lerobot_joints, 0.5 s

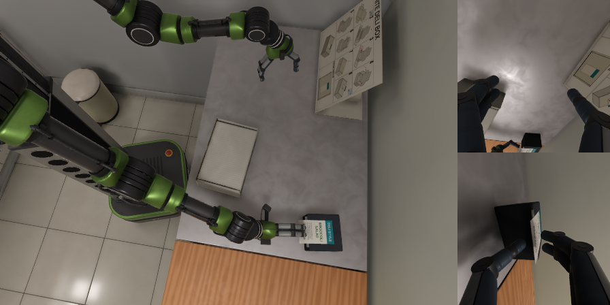R joints 30 20 48 25 -32 -37, 692 -497 75, 97 -18 -17, 17 -4 99, 24, tips 0 -21 145, 12 20 147, -12 20 147. L joints -13 31 69 -5 -54 -162, 726 59 187, 9 -14 -99, 100 1 9, 110, tips 0 64 145, 12 -63 146, -12 -63 147. Torso joints 844. Base. Camera 465 -539 1084, 3 34 -94, 99 -15 -2
{"right_j1.pos": 30.4, "right_j2.pos": 20.4, "right_j3.pos": 47.7, "right_j4.pos": 24.9, "right_j5.pos": -32.1, "right_j6.pos": -36.7, "right_grip.pos": 19, "right_thumb_x.pos": 0.0, "right_thumb_y.pos": -21.5, "right_thumb_z.pos": 145.4, "right_index_x.pos": 11.5, "right_index_y.pos": 19.6, "right_index_z.pos": 146.9, "right_middle_x.pos": -11.5, "right_middle_y.pos": 20.2, "right_middle_z.pos": 146.8, "left_j1.pos": -13.3, "left_j2.pos": 30.7, "left_j3.pos": 68.9, "left_j4.pos": -4.8, "left_j5.pos": -54.1, "left_j6.pos": -162.2, "left_grip.pos": 87, "left_thumb_x.pos": 0.0, "left_thumb_y.pos": 64.1, "left_thumb_z.pos": 145.1, "left_index_x.pos": 11.5, "left_index_y.pos": -62.8, "left_index_z.pos": 146.5, "left_middle_x.pos": -11.5, "left_middle_y.pos": -62.6, "left_middle_z.pos": 146.6, "t1.pos": 844.2, "forward.pos": 0.0, "left.pos": 0.0, "turn_left.pos": 0.0}

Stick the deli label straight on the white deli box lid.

{"right_j1.pos": 30.4, "right_j2.pos": 20.4, "right_j3.pos": 47.7, "right_j4.pos": 24.8, "right_j5.pos": -32.1, "right_j6.pos": -36.7, "right_grip.pos": 9, "right_thumb_x.pos": 0.0, "right_thumb_y.pos": -15.3, "right_thumb_z.pos": 145.0, "right_index_x.pos": 11.5, "right_index_y.pos": 12.6, "right_index_z.pos": 146.5, "right_middle_x.pos": -11.5, "right_middle_y.pos": 13.1, "right_middle_z.pos": 146.5, "left_j1.pos": -13.3, "left_j2.pos": 30.8, "left_j3.pos": 68.9, "left_j4.pos": -4.8, "left_j5.pos": -54.1, "left_j6.pos": -162.2, "left_grip.pos": 87, "left_thumb_x.pos": 0.0, "left_thumb_y.pos": 64.9, "left_thumb_z.pos": 145.1, "left_index_x.pos": 11.5, "left_index_y.pos": -63.1, "left_index_z.pos": 146.4, "left_middle_x.pos": -11.5, "left_middle_y.pos": -62.9, "left_middle_z.pos": 146.4, "t1.pos": 844.2, "forward.pos": -0.1, "left.pos": 0.0, "turn_left.pos": 0.0}
